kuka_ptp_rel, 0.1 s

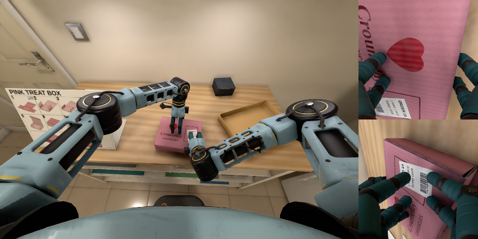R joints 77 29 -121 132 14 -91 -63, 383 -70 81, 71 2 -71, -71 -2 -71, 19, tips 19 -17 131, 19 18 131, -19 19 131, -19 -17 131. L joints 77 1 -98 51 -86 86 40, 487 7 56, -23 4 -97, 96 -17 -24, 87, tips 18 55 130, 19 -49 131, -19 -48 131, -19 55 131. Torso joints 787. Base. Head 0 54. Camera 120 -2 618, 58 0 -81, 0 -100 0

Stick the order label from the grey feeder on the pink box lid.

R: PTP_REL {A1 0.13, A2 0.07, A3 0.12, A4 0.15, A5 0.16, A6 -0.05, A7 -0.09}
R: GRIP(16.2)
R: SET_index({index_x 0.0, index_y -1.0, index_z 0.6})
L: GRIP(83.9)
